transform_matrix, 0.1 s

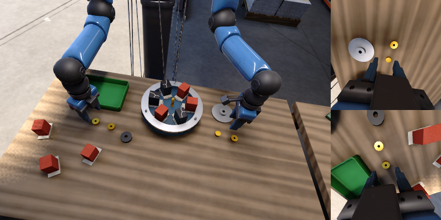R 470 -265 85, 0 -1 -100, 88 -47 0, 52. L 519 297 103, 1 0 -100, 97 -26 1, 44. Base. Camera 838 -37 673, -54 9 -83, 4 100 8
right matrix: 0.471 0.882 0.000 0.470 0.882 -0.471 -0.005 -0.265 -0.005 0.003 -1.000 0.085; gripper: 0.052
left matrix: 0.256 0.967 0.008 0.519 0.967 -0.256 -0.001 0.297 0.001 0.008 -1.000 0.103; gripper: 0.044
base: 0.000 0.000 0.000

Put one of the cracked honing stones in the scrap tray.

right matrix: 0.804 0.594 0.001 0.469 0.594 -0.804 -0.003 -0.265 -0.001 0.002 -1.000 0.107
left matrix: 0.514 0.858 0.000 0.476 0.858 -0.514 0.002 0.258 0.002 -0.001 -1.000 0.130
